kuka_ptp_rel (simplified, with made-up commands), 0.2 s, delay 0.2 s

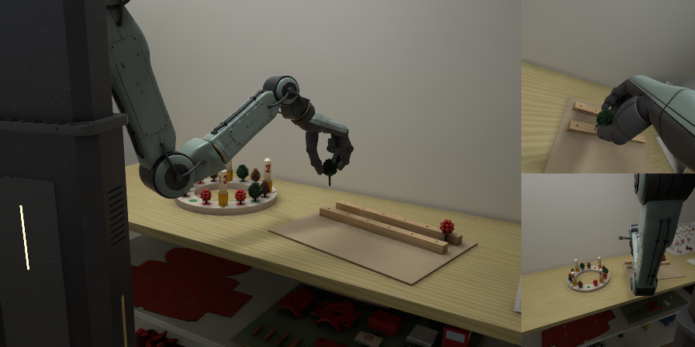R joints 40 12 112 -7 -78 8, 525 -379 165, 11 -13 -99, 65 -75 17, 34, tips 20 29 149, 31 82 151, 8 84 150, -13 52 67. Torso joints 647. Base. Camera -813 -559 506, 93 26 -26, 27 -96 1

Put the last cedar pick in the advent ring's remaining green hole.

PTP_REL {A1 -5.15, A2 -2.15, A3 4.82, A4 -2.03, A5 -3.45, A6 2.06}
GRIP(19.8)
